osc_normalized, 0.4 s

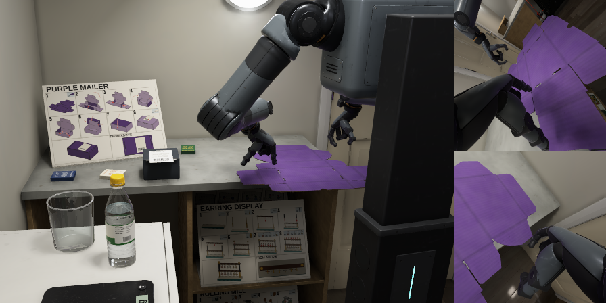R 569 -218 902, -34 -7 -94, 92 19 -35, 36, tips 17 11 113, 27 82 116, 6 44 75, -13 40 67. L 479 157 897, 30 9 -95, -17 99 4, 70, tips 17 13 122, 29 -103 124, 6 -44 75, -13 -40 67. Base. Camera -966 691 1457, 91 -26 -33, -27 -96 2

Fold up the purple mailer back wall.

[0.267, 0.129, -0.086, -0.008, 0.084, -0.387, 0.39, 0.001, 0.021, -0.011, -0.001, -0.017, -0.005, 0.000, 0.000, 0.000, 0.000, 0.000, 0.000, -0.153, -0.265, 0.002, -0.127, -0.311, -0.274, -0.46, 0.000, 0.000, 0.000, 0.000, 0.000, 0.000, 0.000, 0.000, 0.000, 0.000, 0.000, 0.000, 0.000, 0.000, 0.000]
